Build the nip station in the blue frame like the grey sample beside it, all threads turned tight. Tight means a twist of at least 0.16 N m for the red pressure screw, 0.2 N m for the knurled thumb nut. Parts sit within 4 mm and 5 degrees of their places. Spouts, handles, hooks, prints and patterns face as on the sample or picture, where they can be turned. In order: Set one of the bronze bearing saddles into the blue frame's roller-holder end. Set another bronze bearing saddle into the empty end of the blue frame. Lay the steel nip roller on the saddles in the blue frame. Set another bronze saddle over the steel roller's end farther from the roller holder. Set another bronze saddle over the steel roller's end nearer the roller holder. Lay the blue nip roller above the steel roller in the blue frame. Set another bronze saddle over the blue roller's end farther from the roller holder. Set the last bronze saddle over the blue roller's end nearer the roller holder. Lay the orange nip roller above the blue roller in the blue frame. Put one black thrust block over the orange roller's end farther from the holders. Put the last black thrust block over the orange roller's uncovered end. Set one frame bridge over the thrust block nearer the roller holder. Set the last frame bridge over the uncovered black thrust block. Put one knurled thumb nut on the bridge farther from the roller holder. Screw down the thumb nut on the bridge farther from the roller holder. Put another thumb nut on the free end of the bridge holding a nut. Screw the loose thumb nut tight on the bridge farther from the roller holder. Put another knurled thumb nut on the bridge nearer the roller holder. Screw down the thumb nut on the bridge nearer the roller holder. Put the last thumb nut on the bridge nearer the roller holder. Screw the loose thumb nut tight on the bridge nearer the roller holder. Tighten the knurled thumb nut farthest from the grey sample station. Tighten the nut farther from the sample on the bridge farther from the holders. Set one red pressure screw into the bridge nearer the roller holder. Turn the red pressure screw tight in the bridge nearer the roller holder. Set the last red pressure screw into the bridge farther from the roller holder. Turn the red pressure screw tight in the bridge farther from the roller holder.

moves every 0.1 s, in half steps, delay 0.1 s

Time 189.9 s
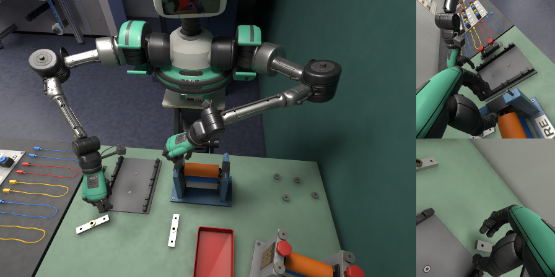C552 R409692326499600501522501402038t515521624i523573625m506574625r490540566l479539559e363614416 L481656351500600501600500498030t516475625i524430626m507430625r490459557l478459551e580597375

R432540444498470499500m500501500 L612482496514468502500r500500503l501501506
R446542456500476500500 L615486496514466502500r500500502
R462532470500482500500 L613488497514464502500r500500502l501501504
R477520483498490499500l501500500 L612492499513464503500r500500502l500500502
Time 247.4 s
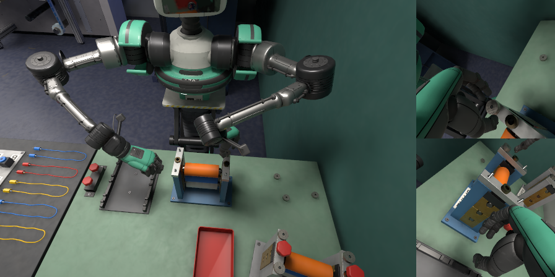C552 R448674349500600500600500490034t515522624i524571625m506571625r490540566l479539560e367611406 L519655357500600501445501417034t515477624i523428625m506429625r490460566l479461559e574592373

L502500501500466500500
L500498500500464500500e513496509
L500498500500464500500
L502500501500470500500
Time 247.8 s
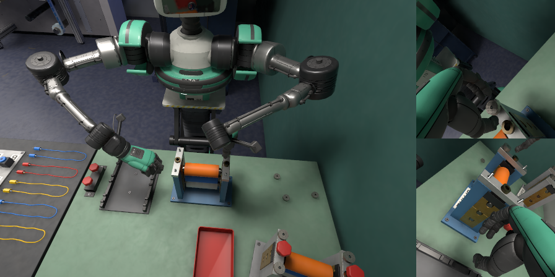C552 R449674349500600500600500490034t515522624i524571625m506571625r490540566l479539560e367611406 L519655357500600501467501405036t515479624i524428625m506428625r490460566l479461560e577593374

L502500501500476500500
L500498500500484500500
hold
hold
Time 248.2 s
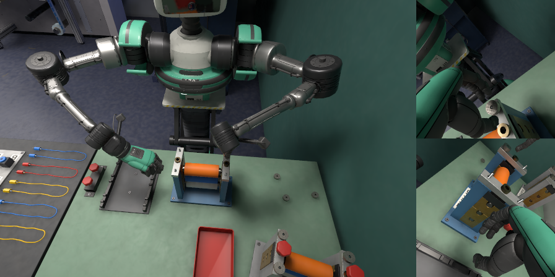C552 R449674349500600500600500490034t515522624i524571625m506571625r490540566l479539560e367611406 L520655357500600501486501401036t515479624i524428625m506428625r490460566l479461560e579593376

L499516502
L500528503
L502522501
hold
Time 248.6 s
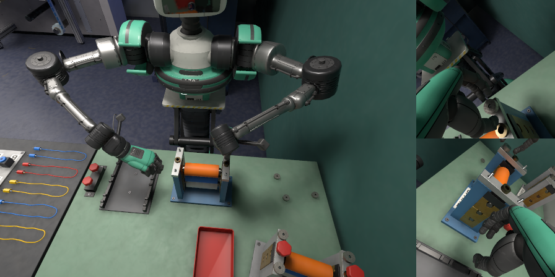C552 R448674349500600500600500490034t515522624i524571625m506571625r490540566l479539560e367611406 L519658358500600501486501401036t515479624i524428625m506428625r490460566l479461560e579595375

hold
hold
Lt500496500i500506500m500506500
L500502500t500490500i500511500m500511500
Lt500489500i500512500m500512500
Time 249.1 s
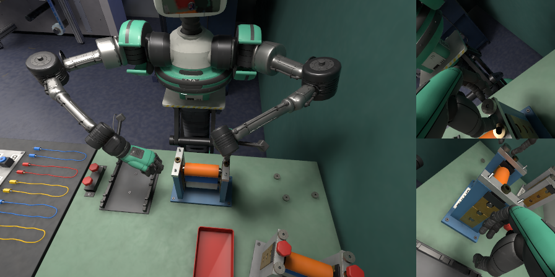C552 R448674349500600500600500490034t515522624i524571625m506571625r490540566l479539560e367611406 L520659358500600501486501401033t515477624i524429626m506429625r490460566l479461560e580595375

L500500500t500490500m500505500
Lt500495498i500503499m500504498
Lt501482494i498508497m500509495r500500498l500500498
Lt503471488i498514494m499515492r500500497
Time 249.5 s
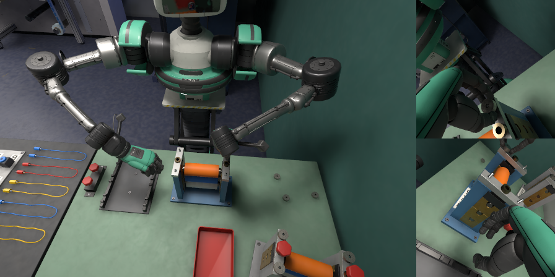C552 R448674349500600500600500490034t515522624i524571625m506571625r490540566l479539560e367611406 L520659358500600501486501401020t515471625i524437626m506436626r490460566l479461560e580595375

Lt502476492i498511496m499512495l500500497
Lt501478492r500500497
Lr500500497l501500498
Lr500500497l501499498
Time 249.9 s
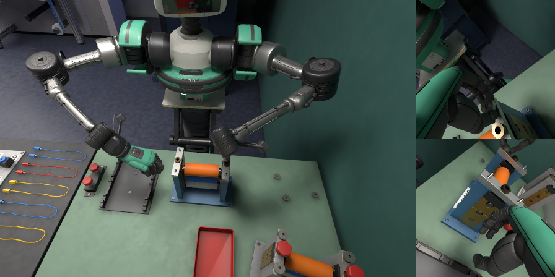C552 R449674349500600500600500490034t515522624i524571625m506571625r490540566l479539560e367611406 L520660358500600501486501401018t516470624i524438625m505437625r490460563l479461557e580595375

hold
Lr500500497l500500498
hold
Lr499499497l500500498
hold
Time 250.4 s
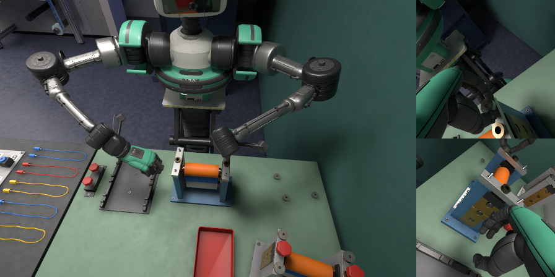C552 R449674349500600500600500490034t515522624i524571625m506571625r490540566l479539560e367611406 L520660358500600501486501401018t516470624i524438625m505436625r491460559l479460554e580595375

L499498502500504500500
L499498502500510500500t500479492r500499499l500499499
L499500502500518500500
L497500500500526500500t499477491i498512496m501512495r500498499l500499499e485494493
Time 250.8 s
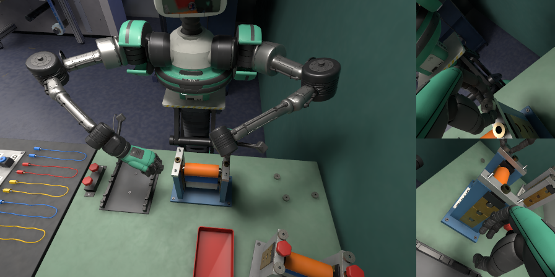C552 R449674349500600500600500490034t515522624i524571625m506571625r490540566l479539560e367611406 L520660358500600501481501402018t516470624i524438625m505437625r490459557l479459552e579595375

L499498502500530500500t500473489i498513495m500514494l500499499
L500498500500532500500t500470487i498515494m500515493
L500498500500532500500t500469487i498516494m500515493
L500498500500532500500e484490494
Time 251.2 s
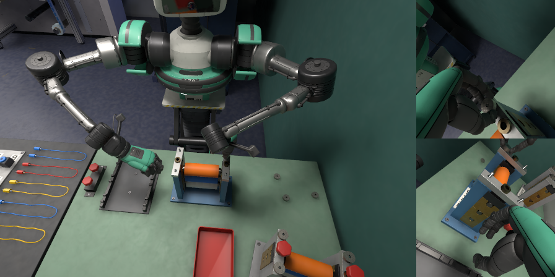C552 R448674349500600500600500490034t515522624i524571625m506571625r490540566l479539560e367611406 L519660357500600501459501409016t518469624i524438625m505438625r490457556l478458551e576595373

L502498501500532500500t498470487
L501498498500532500500
L503498497500528500500
L504498498498520499500t495470487i496516494
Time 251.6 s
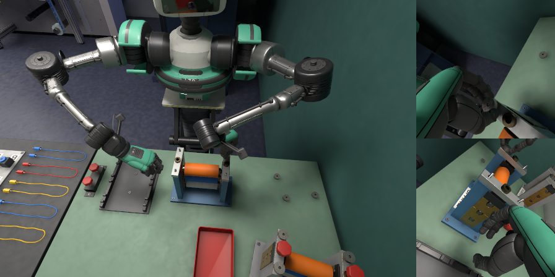C552 R448674349500600500600500490034t515522624i524571625m506571625r490540566l479539560e367611406 L519660358500600501439501420015t520468624i525437625m506439625r490457556l478458551e573594372

L504498498497514500500
L504498495499512502500t493470487
L504498495500510500500
L504498495500510500500
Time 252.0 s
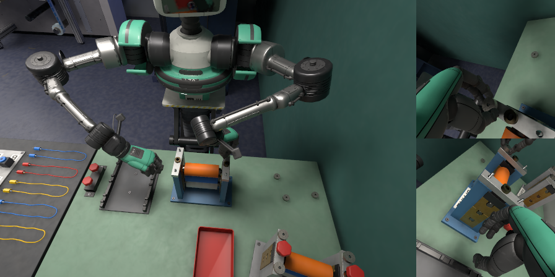C552 R448674349500600500600500490034t515522624i524571625m506571625r490540566l479539560e367611406 L519660358500600501432500426016t521468624i524437625m505439625r490457556l478458551e572593372

L501500498500498500500t492471487
hold
hold
Lt491471487i498518494m500513494
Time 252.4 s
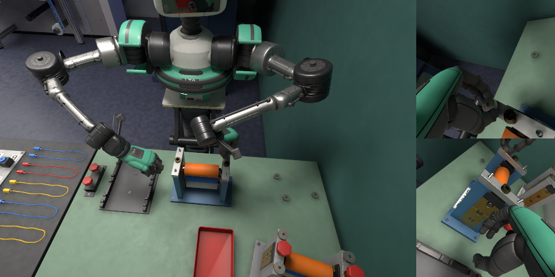C552 R448674349500600500600500491034t515522624i524571625m506571625r490540566l479539560e367611406 L519660358500600501432501427016t520468624i524437625m505439625r490457556l478458551e572594371

hold
L503500500500506500500
L503500500500518500500
L502500501500520500500
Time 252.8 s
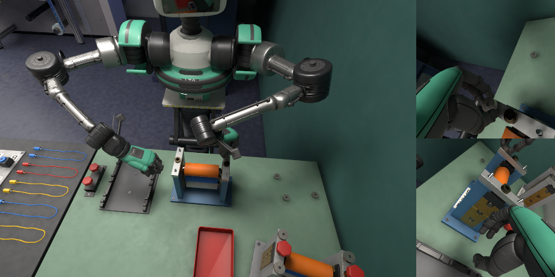C552 R448674349500600500600500490034t515522624i524571625m506571625r490540566l479539560e367611406 L519660358500600501430500428015t518468624i525437625m505439625r490457556l478458551e572594371

hold
hold
Lt497479492i497513495m501510495
Lt497492498i499504499m501503499
Lt500501500i500499500m500499500
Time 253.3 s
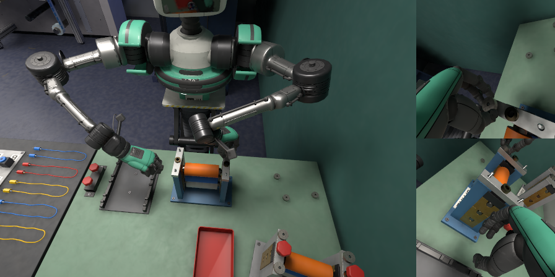C552 R448674349500600500600500490034t515522624i524571625m506571625r490540566l479539560e367611406 L519660358500600501426501433016t519469624i525437625m505439625r490457556l478458551e572594371

Lt499501500i500499500
L501500498t499501500i500498500m500498500
Lt499501500i500498500m500497500
Lt498505500i500494500m500494500r500501501l500501501
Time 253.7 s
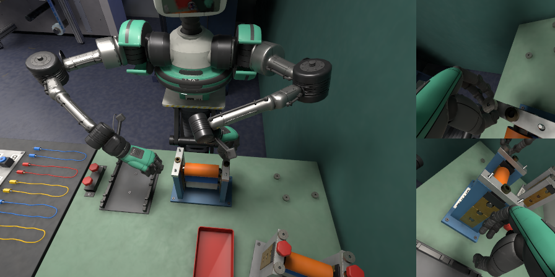C552 R448674349500600500600500490034t515522624i524571625m506571625r490540566l479539560e367611406 L519660358500600501425501433021t519472624i526435626m505437625r490457556l478458551e572594371

Lt496510500i499492500m501489500r500503503l500500503
Lt496508500r500502506l500501504
Lt498504500i499497500m501495500r500501504l501503504
Li499499500r500500503l501502505
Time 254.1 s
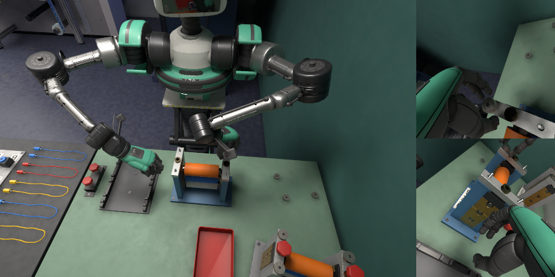C552 R448674349500600500600500490034t515522624i524571625m506571625r490540566l479539560e367611406 L519660358500600501425500434038t516480624i525427626m505426625r490460560l478459554e572594371

Lr500500502
Lt499500500r500500502
L500498500r500500502l500500502
Lr500500502
L500494500r500500502
